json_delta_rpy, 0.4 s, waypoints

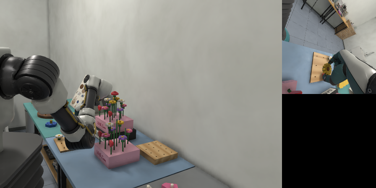R 535 -196 162, 26 0 -96, -1 100 0, 21, tips 15 20 125, 15 69 125, 7 44 64, -10 42 58, -22 41 52. Base. Camera -632 -452 587, 98 -3 -22, -2 -100 5

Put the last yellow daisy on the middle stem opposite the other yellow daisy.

{"arm": {"position": {"x": -70.5, "y": -118.4, "z": 54.7}, "rotation": {"roll": 0.2, "pitch": 0.3, "yaw": 1.5}, "grip": 0.07, "thumb": {"thumb_x": 0.7, "thumb_y": 9.5, "thumb_z": -1.8}, "index": {"index_x": 1.7, "index_y": -8.7, "index_z": -1.8}, "middle": {"middle_x": 0.0, "middle_y": 0.2, "middle_z": 0.0}, "ring": {"ring_x": 0.0, "ring_y": 0.2, "ring_z": -0.3}, "little": {"little_x": 0.3, "little_y": 0.1, "little_z": 0.1}}}
